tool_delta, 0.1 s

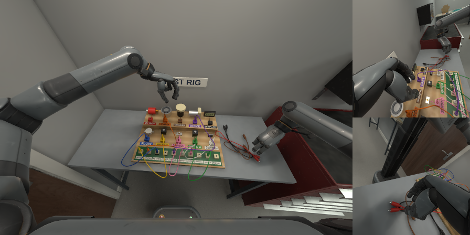R 430 559 275, 0 100 -1, -89 0 -45, 22, tips 16 28 123, 25 66 124, 6 66 125, -13 40 67. L -26 345 423, 21 94 -26, -82 2 -57, 27, tips 17 -25 124, 25 -68 125, 6 -69 124, -13 -40 66. Base. Head 0 49. Camera 640, 0 75 66, 100 0 0

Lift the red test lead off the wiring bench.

R504500501500499498501t500500500i500500500m500500500r500500500 L504507469499501498499t500500500i500499500m500500500r500500500 B500500500
